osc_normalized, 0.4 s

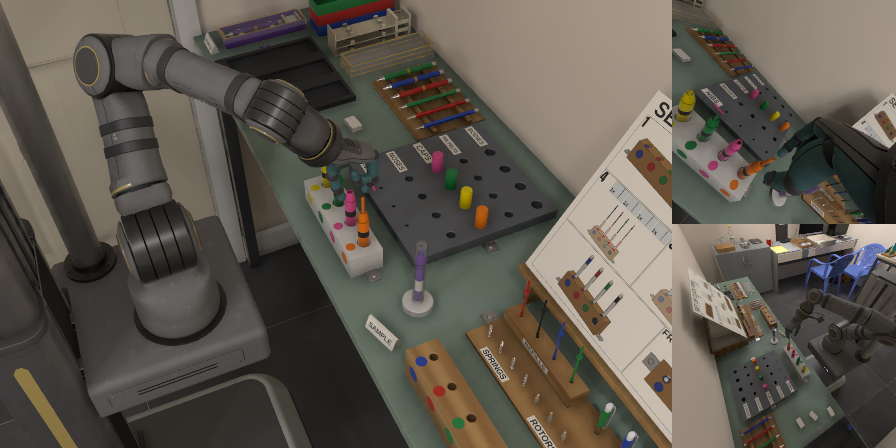R 345 -60 145, 0 1 -100, 100 1 0, 15, tips 13 19 105, 13 57 105, 5 37 61. Base. Camera 57 -767 872, 24 65 -72, 92 -38 -4

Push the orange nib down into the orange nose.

[-0.009, -0.001, -0.006, 0.000, 0.000, 0.000, 0.57, 0.006, 0.003, -0.001, 0.000, 0.000, 0.000, 0.000, 0.000, 0.000, 0.000, 0.000, 0.000]
